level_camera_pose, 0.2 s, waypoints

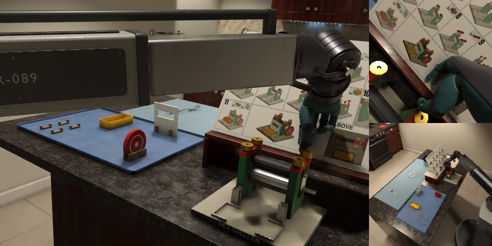R 283 239 700, -1 100 -1, 36 1 93, 41, tips 18 19 122, 24 75 123, 6 75 123, -8 31 78, -18 32 70. Base. Camera 381, 2 29 96, 100 -7 0
R571560425499600499536501593041t500500500i500500500m500500500r500500500l500500500 B500500500

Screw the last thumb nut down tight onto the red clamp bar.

R574560422499600500536501593039t497502500r500500499
